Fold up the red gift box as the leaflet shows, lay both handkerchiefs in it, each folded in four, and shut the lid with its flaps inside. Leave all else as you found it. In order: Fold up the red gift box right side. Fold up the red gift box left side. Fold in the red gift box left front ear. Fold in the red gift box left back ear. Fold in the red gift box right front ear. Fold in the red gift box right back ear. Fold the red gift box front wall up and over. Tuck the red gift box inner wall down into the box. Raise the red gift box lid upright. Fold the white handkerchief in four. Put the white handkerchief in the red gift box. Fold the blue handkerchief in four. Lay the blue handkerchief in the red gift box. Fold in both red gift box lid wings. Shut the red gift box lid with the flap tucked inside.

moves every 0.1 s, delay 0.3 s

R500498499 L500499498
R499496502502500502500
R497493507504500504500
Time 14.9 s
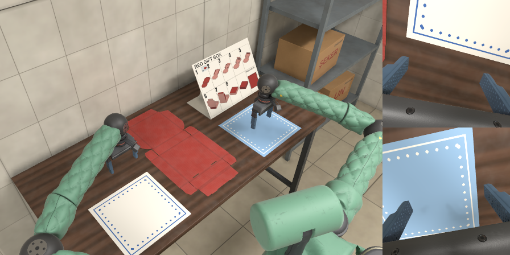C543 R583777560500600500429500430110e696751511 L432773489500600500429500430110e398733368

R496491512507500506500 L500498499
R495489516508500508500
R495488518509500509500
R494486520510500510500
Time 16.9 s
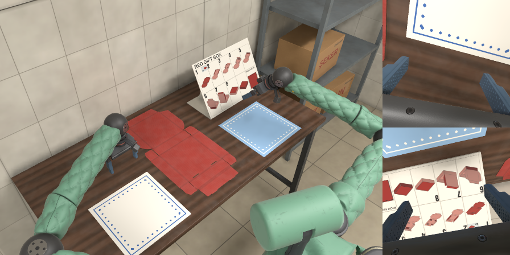C543 R573758593452573548429500429110e704752504 L432773489500600500429500430110e398733368

R500497498
hold
hold
R500498498
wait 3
R499498498 B500499500
R498498497 B500498500
R498498496 B500497500
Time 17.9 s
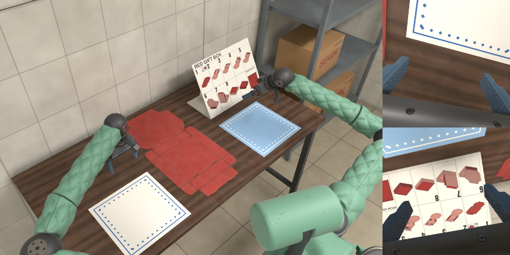C543 R573758592452573548429500429110e704752504 L432773489500600500429500430110e398733368

R498498496 B500496500
R497497495 B500495500
R495498494 B500494500
R495498493 B500493500
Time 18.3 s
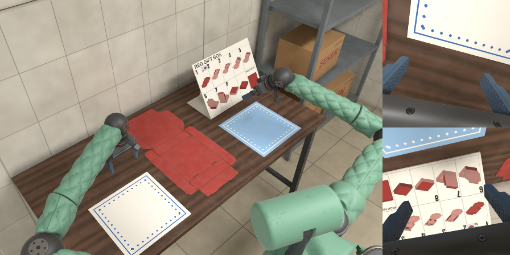C543 R573758592452573548429500429110e705752505 L432773490500600500429500430110e398733368

R495498493 B500493500
R494497493 B500492500
R493497492 B500491500
R492498491 B500489500
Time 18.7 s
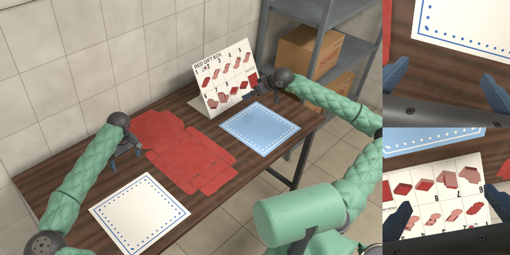C543 R573758592452573548429500429110e706752507 L434773491500600500429500430110e400733370

R492498491 B500489500
R492498491 B500488500
R491498490 B500487499
R490498489 B500487499
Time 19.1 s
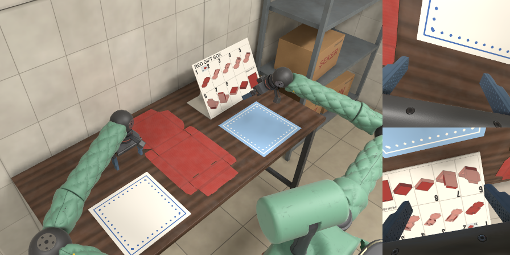C543 R573758592452573548429500429110e708752510 L437773494500600500429500430110e403733373

R490498488 B500486500
R489498488 B500485500
R489498489 B500485500
R489498488 B500485500
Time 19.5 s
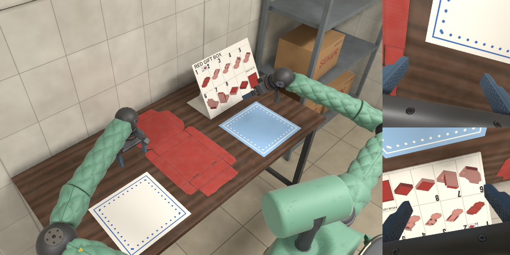C543 R573758592452573548429500430110e710752515 L441773498500600500429500430110e406733376

R488498486 B500484500
R488498486 B500483500
R488498487 B500483500
R488498487 B500482499
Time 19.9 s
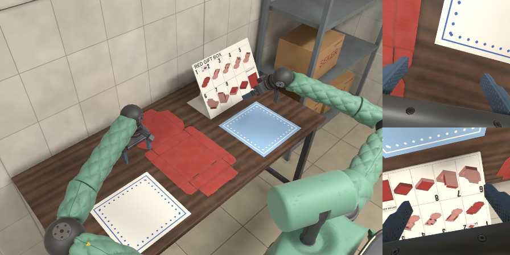C543 R573758592452573548429500430110e713751521 L445773503500600500429500430110e411733381

R487498486 B500482499
R488498487 B500482500
R486498485 B500482500
R487498485 B500482500
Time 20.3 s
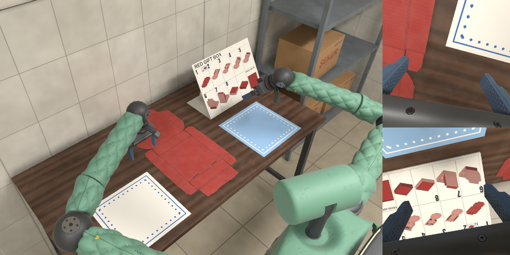C543 R574758592452573548429500430110e716751528 L451773508500600500429500430110e416733386

R487498486 B500482500
R487498486e489497508 B500482500
R487498486e488494508 B500481499
R487497486 B500482499
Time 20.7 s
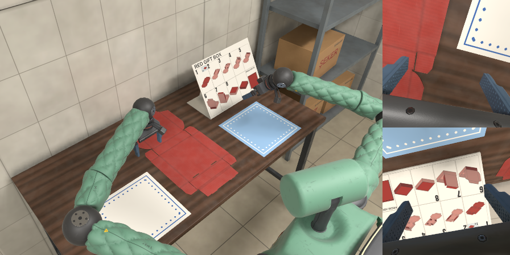C543 R573758592452573548429500430110e718750536 L456773513500600500429500430110e421733391

R487498486 B500482500
R487499486 B500483500
R487498486 B500482500
R488498487 B500483500
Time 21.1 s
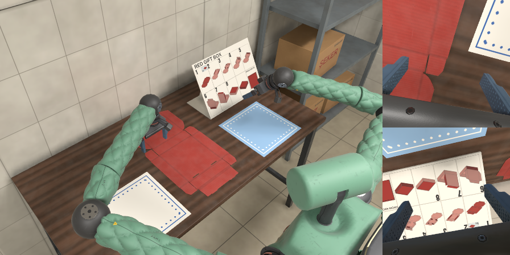C543 R574758592452573548429500430110e720748543 L462773519500600500429500430110e427733397

R489498488 B500483500
R488498487 B500483500
R489498487 B500484500
R489498487 B500485500
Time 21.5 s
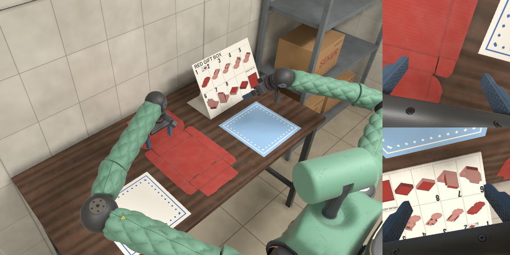C543 R574758592452573548429500430110e722747551 L467773524500600500429500430110e432733402

R489498488 B500485500
R490498489 B500486500
R490498489 B500486499
R492498490 B500487499
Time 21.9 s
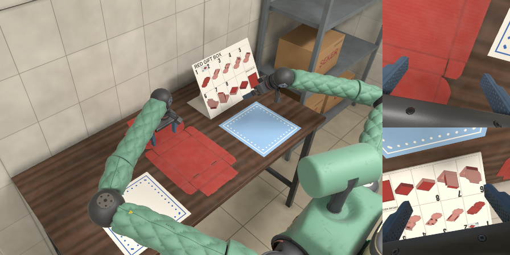C543 R574758592452573548429500430110e723746559 L471773528500600500429500430110e437733407

R492498490 B500488500
R492498490 B500489500
R492498491 B500490500
R493498492 B500490500
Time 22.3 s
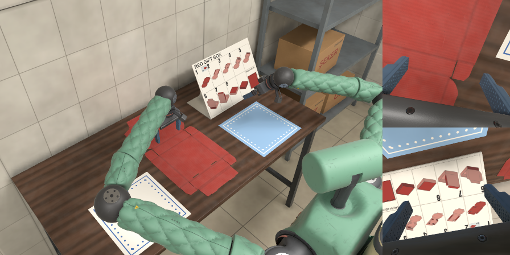C543 R574758593452573548429500430110e723746565 L476773532500600500428500430110e441733411

R494498493 B500491500
R494498493 B500492500
R495498494 B500493500
R495498494 B500494500
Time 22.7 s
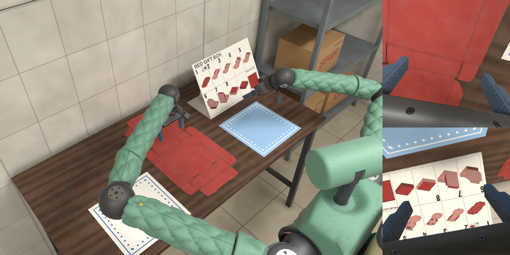C543 R574758592452573548429500430110e723745569 L478773535500600500429500430110e444733414

R496498495e495496503 B500495500
R497498496 B500496500
R498498496 B500497500
B500498500
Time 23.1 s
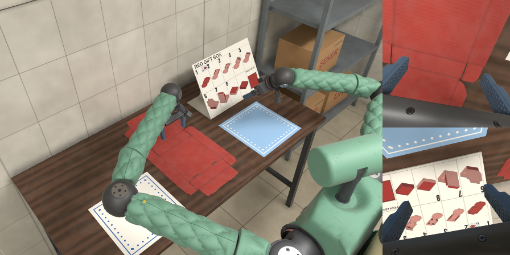C543 R574758592452573548429500430110e723744573 L481773537500600500428500430110e446733416

hold
hold
hold
R495502495499500499500 L500501496
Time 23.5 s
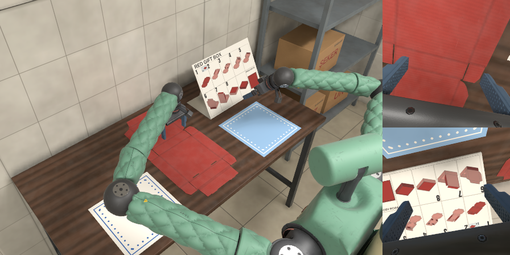C543 R574758592452573548429500430110e723743574 L481773538500600500428500430110e447733417

R489507490497500497494 L501503494
R484510487495500496500 L500506492
R483511486494500496490 L501507492
R482512484494500495500 L501507491
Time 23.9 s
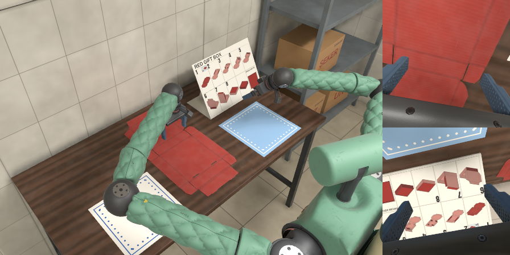C543 R573759591453574547429499430110e723743574 L481773537500600500429500430110e447733417

R481513483494500495495 L501507490500501500500
R479514481493500494500 L501508489
R477516481493500494495e462494513 L501509488
R476516481493500494500 L501509489
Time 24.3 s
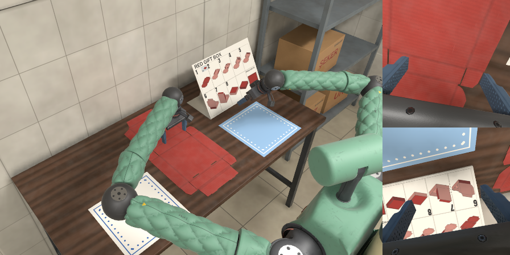C543 R566764586458581541429499430095e713742579 L482777535500600500428500430110e446735414

R476516479492500494495 L501509488
R475517479491500493500 L502510488
R475518479491500493495 L502510488500501500500
R474517478492500494500 L502511488
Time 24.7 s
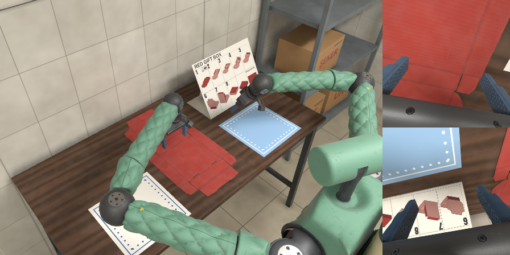C543 R556772579465588532428497430085e700739584 L482781530500600500428500431110e444737411

R475517478492500494495 L501510488
R475517478492500493500 L501510487
R476516480492500494495e458502505 L501510488e498506494
R476516479492500494500 L501510488500501500500
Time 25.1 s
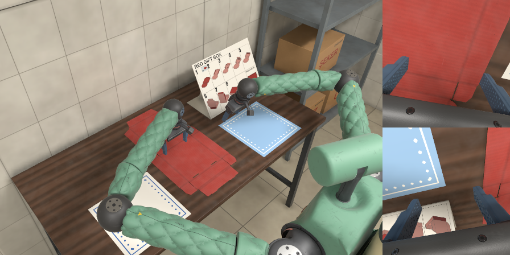C543 R546780570474594521428496431075e684739588 L483786526500600500427500431110e443740407

R477515480493500494496 L502509489
R478515481493500494500 L501508489
R479513483493500495497 L501508490
R481512484493500495500 L501507491
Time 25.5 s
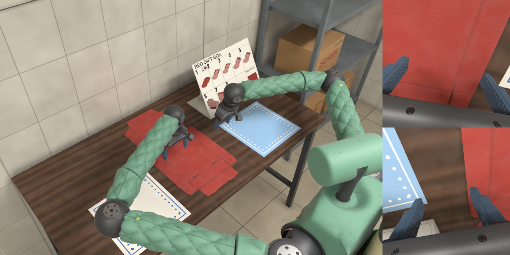C543 R536787562483598510427494432066e668740590 L483791521500600500427500432110e441741403

R483511485494500496497 L501507491501501500500
R485509486496500496500 L501505492
R488507488496500497500e478504499 L501504493
R493503493
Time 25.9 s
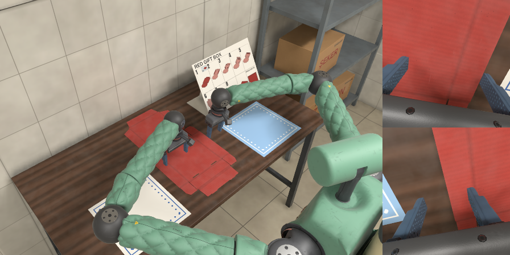C543 R527793555491600500427494432060e655742590 L484795518500600500427500432110e441743400

R498500498 L501500498
hold
hold
hold
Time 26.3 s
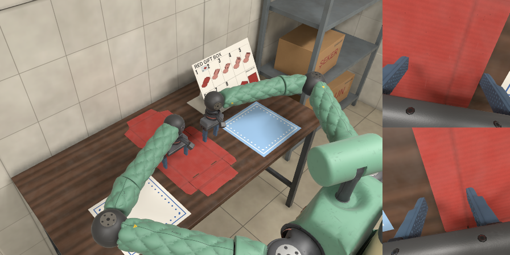C543 R523796552495600495427493433060e647743590 L484797516500600501426500433110e440745397

hold
hold
R501499500 L501497499
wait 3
R501506498 L501507498
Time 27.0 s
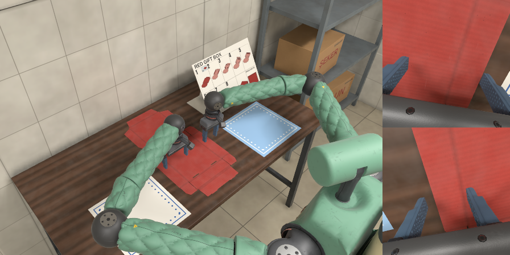C543 R523796552494600496427493432060e647743590 L484796516500600500426500433110e440745397

R501514497500500499500 L502515498500500499500
R501519497 L502519498
R500517497 L502517498
R501511498501500500500 L502512498501500500500e500506501
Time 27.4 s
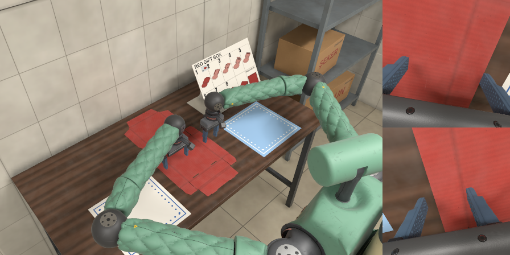C543 R523798552495600496427493432060e647744590 L484798515500600500426500433110e440745397

R501505499 L501507498e500505501
R501502499 L501504499
R500502499 L501506499
R500503499
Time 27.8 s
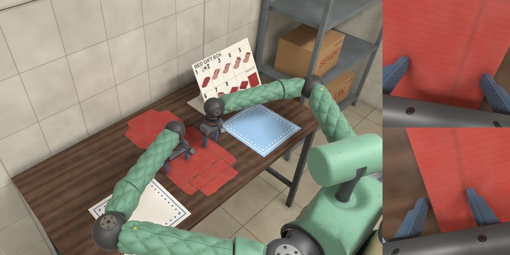C543 R523805551495600496427494432060e647747590 L485804515501600501426501433110e440749397

hold
hold
R500501499
R499499499
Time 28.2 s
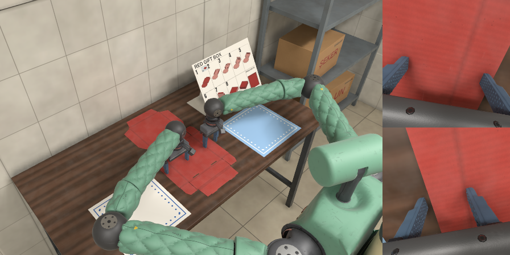C543 R523805551496600497427495432060e646747590 L485805515500600501426500433110e440748397

R498499497
R497499496
R496499495
R496499495
hold
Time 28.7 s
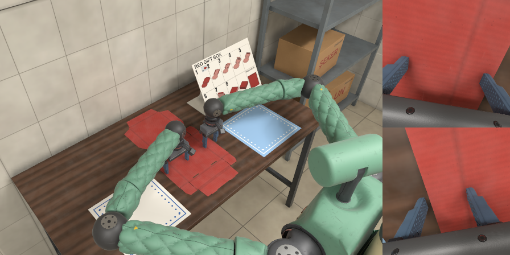C543 R523805551496600496426495432061e646748590 L485805515500600500426500433110e440749397

hold
R499498498
R499496498
R499494498
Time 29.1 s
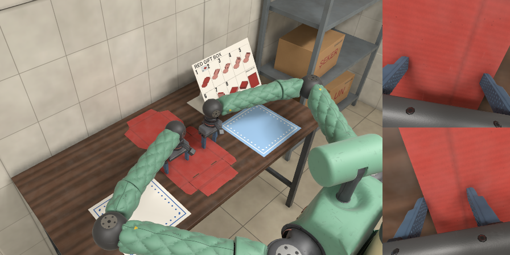C543 R522805550496600497426495432061e644748590 L485805515500600500426500433110e440749397

R499493497
R498492497
R498491497
R497489496499500502500
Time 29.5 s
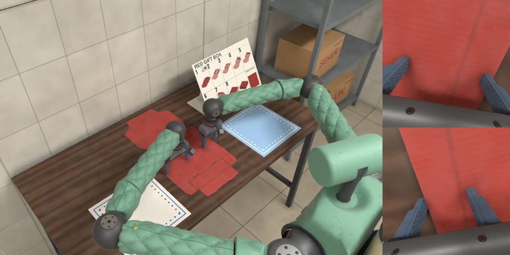C543 R522804550496600496426495433061e644747590 L485805515500600500426500433110e440749397

R497488496498500503500
R496487495497500503500
R495487494497500503500
R496489495497500503500
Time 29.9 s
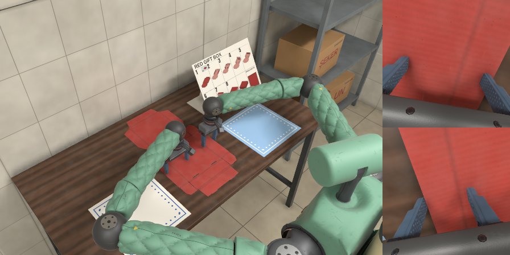C543 R522801550495600496426494433062e644747590 L485805515500600501426501433110e440749397

R497490496497500503500e500499500
R496490495497500503500e499499500
R494490494497500504500
R494491494497500503500
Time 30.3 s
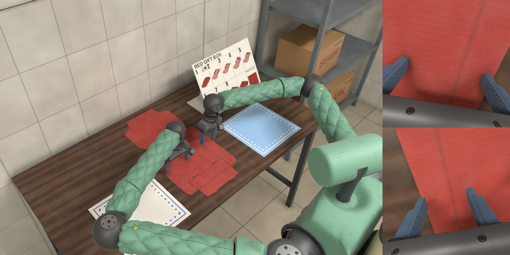C543 R520797548491599492427488433060e645746590 L485805515500600500426500433110e440748397

R495492494498500503500
R497495496499500502500
R499497498
hold
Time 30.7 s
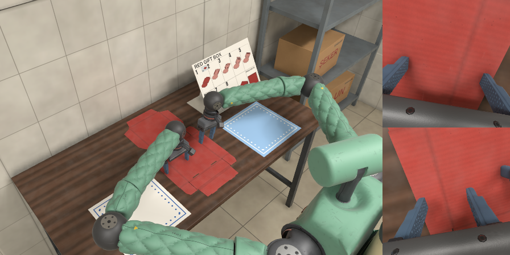C543 R518794546487598487427482434060e645746590 L485805515500600500426500433110e440749397

hold
R505505503502500498500
R509512507504500496500
R511515509504500495500
R511515509504500495500
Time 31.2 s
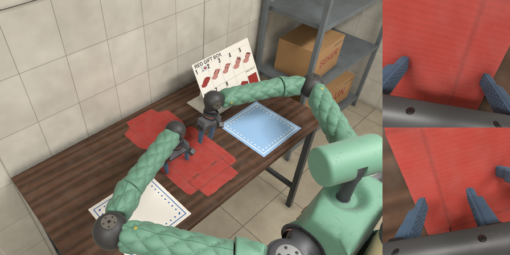C543 R517793545485598487428480434060e645746590 L485805515500600500426500433110e440749397

R511514510505500495500
R510514508505500495500
R506510504
R502507500
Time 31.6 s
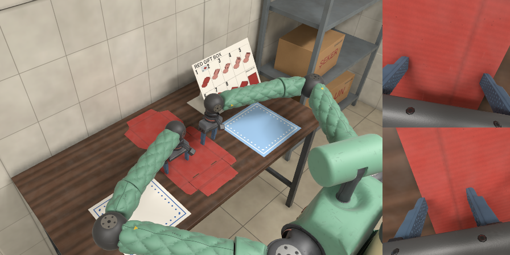C543 R521799549491599492427488433060e646746590 L485805515500600500426500433110e440749397

R499504498
R498504497
R497502497
R497500497
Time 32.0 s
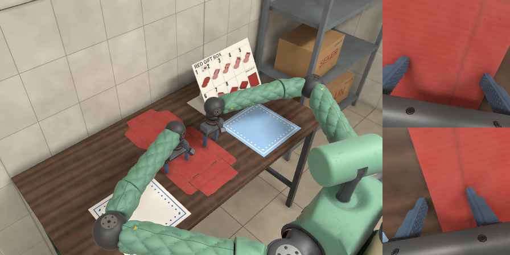C543 R523804551496600496426494433060e646747590 L485805515500600500426500433110e440749397

R497500496
R497500496500500500500
hold
hold
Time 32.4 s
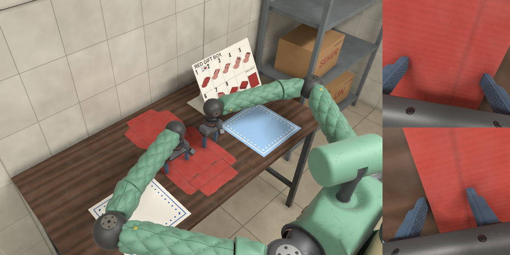C543 R523805550496600497426495433060e645748590 L485805515500600500426500433110e440749397

hold
R498499497
hold
R498499496
hold
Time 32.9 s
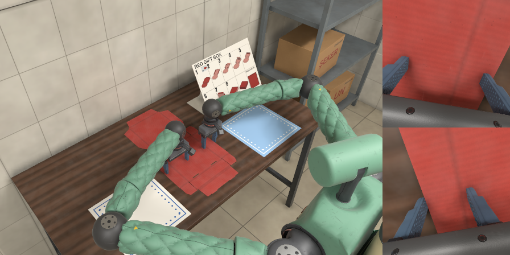C543 R522805550497600497426496433061e644748590 L485805515500600500426500433110e440749397

R498497497
R498496497
R498495497
R498494496
hold
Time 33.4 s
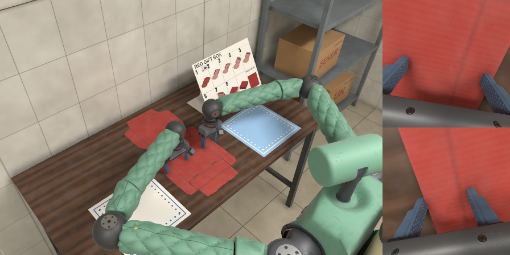C543 R522805550497600497426496433062e643747590 L484805515500600500426500433110e440749397

hold
hold
R497495496499500502500
R497493496
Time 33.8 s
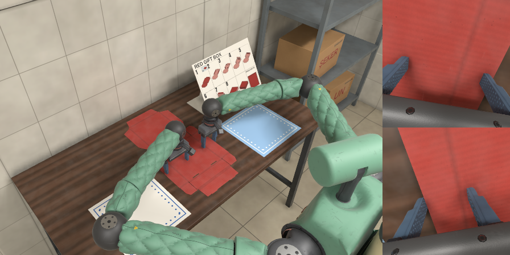C543 R522804550497600497426496433062e643747590 L484805515500600500426500433110e440749397

R497492495498500502500
R497491495498499503500
R496491495498499503500
R496491495498500503500
